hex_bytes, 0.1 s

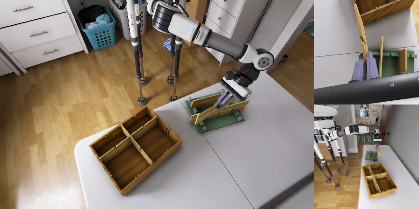R 249 609 403, -48 83 -30, -53 0 85, 4. Base. Camera 1545, -1 83 55, 100 1 0

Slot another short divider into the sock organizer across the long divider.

88C84083387F7F9740FFB800800800
